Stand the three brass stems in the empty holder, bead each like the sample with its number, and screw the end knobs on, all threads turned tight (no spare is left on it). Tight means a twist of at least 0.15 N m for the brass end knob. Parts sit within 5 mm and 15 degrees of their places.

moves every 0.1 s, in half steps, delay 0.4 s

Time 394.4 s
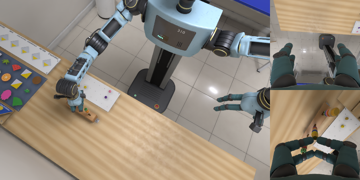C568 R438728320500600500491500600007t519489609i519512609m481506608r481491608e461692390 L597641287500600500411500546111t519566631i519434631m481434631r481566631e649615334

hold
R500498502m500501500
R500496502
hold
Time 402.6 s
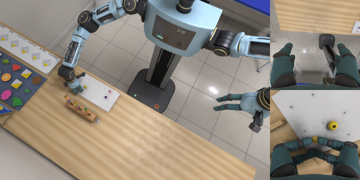C568 R418772360500600500558500419008t519488608i519512609m481506607r481495607e447691426 L596641287500600500411500546111t519566631i519434631m481434631r481566631e649615334

R515366492500394500500
R519364492500384498500e481448508
R527370489500380498500
R536380480502382500500
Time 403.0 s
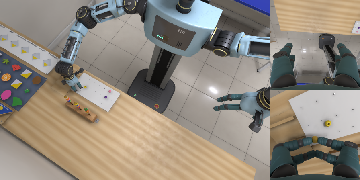C568 R419756359499600500575500433008t519488608i519512609m481506607r481495607e444684430 L596641287500600500411500546111t519566631i519434631m481434631r481566631e649615334

R559412456502398500500
R580446428502416500500
R596472410500430498500
R603482402500436498500
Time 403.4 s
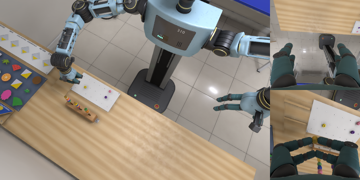C568 R422736357500600499599500487008t519488608i519512609m481506607r481495607e442678432 L596641287500600500411500546111t519566631i519434631m481434631r481566631e649615334

R603484402500438500500
R603486404500438500500
R601486404498438500500
R593488403498436500500
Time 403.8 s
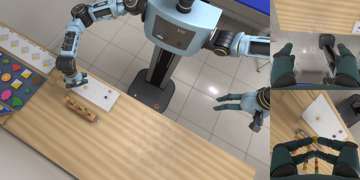C568 R437726343500600500591500541008t519488608i519512609m481506607r481495607e442679419 L596641287500600500411500546111t519566631i519434631m481434631r481566631e649615334

R555496399498434500500
R511504401498436500500
R481510417498448500500
R472510443498462500500
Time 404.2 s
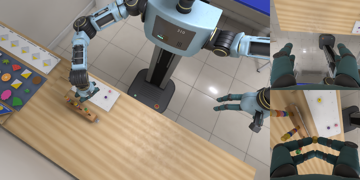C568 R452724328500600501573500569008t519488608i519512609m481506607r481495607e446681406 L597641287500600500411500546111t519566631i519434631m481434631r481566631e649615334

R479508470498478502500
R489508489
hold
R500504502
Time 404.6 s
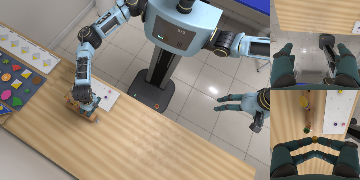C568 R456725312501600501544499590008t519488608i519512609m481506607r481495607e454678389 L597641287500600500411500546111t519566631i519434631m481434631r481566631e649615334

hold
hold
hold
hold
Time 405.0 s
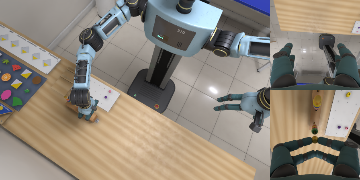C568 R454726309500600500538500593008t519488608i519512609m481506607r481495607e457677385 L597641287500600500411500546111t519566631i519434631m481434631r481566631e650616334

R493502505
R487504507
R485506508
R489506507
R493506505
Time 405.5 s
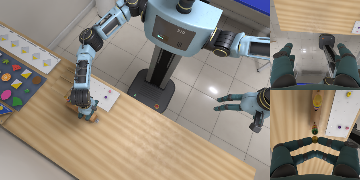C568 R454727309500600500538500592008t519488608i519512609m481506607r481495607e457677386 L597641287500600500411500546111t519566631i519434631m481434631r481566631e650615334

R498506504
R500506502
R502506502
R502506502
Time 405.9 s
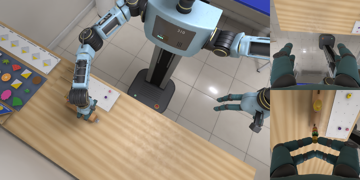C568 R451728310500600500538500592008t519488608i519512609m481506607r481495607e456678386 L597641287500600500411500546111t519566631i519434631m481434631r481566631e650616334

hold
R500502504
Rt500505498i500490493
hold
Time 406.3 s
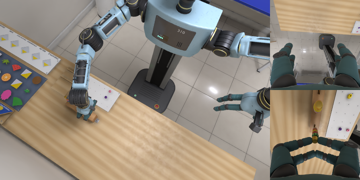C568 R451729310500600500538500592008t519488608i519512609m481506607r481495607e456678386 L597641287500600500411500546111t519566631i519434631m481434631r481566631e650615334

hold
R500500500500512500500
R498500498500526498500
R497500494498548498500
R493500493498568500500
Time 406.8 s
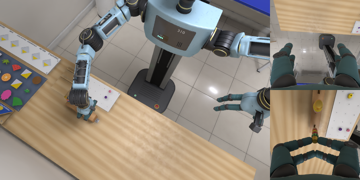C568 R451730310500600500538500592008t519488609i519512608m481506607r481495607e456678386 L597641287500600500411500546111t519566631i519434631m481434631r481566631e650615334

R489500491500596500500
R485500490500618500500e514494481
R481500492500634500500e514492481
R478500496500640500500
